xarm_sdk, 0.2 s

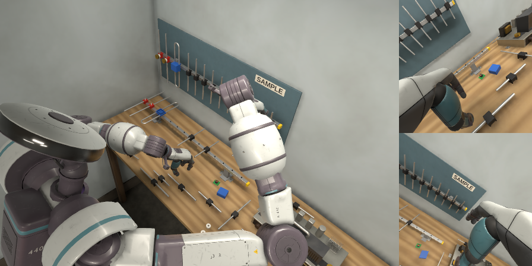R 688 -157 507, 0 0 -100, 100 0 0, 119, tips 21 -14 152, 30 130 154, 6 130 155. L 602 98 97, 5 -1 -100, -98 18 -6, 27, tips 21 -25 153, 22 -90 154, 9 -55 93. Base. Camera 10 -599 1211, 51 52 -68, 74 -68 4
right.set_servo_cartesian([687.7, -156.8, 506.5, -179.9, 0.2, 90.1])
right.set_gripper_position(850)
right.move_thumb(21.3, -13.6, 151.9)
right.move_index(29.9, 129.6, 153.6)
right.move_middle(5.7, 130.2, 154.5)
left.set_servo_cartesian([602.3, 97.7, 97.2, -176.8, -0.2, -100.4])
left.set_gripper_position(192)
left.move_thumb(21.0, -25.2, 153.0)
left.move_index(21.9, -90.4, 154.4)
left.move_middle(8.9, -54.7, 92.5)
base.move(0.0, 0.0, 0.0)

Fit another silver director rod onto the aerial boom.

right.set_servo_cartesian([687.5, -157.0, 506.4, -179.9, 0.2, 90.1])
right.move_thumb(21.2, -13.5, 151.9)
left.set_servo_cartesian([576.5, 76.8, 81.5, -177.2, 0.2, -92.4])
left.move_thumb(20.9, -24.8, 152.9)
left.move_index(21.6, -90.8, 154.4)
left.move_middle(8.9, -54.8, 92.3)
base.move(-0.1, 0.0, 0.0)
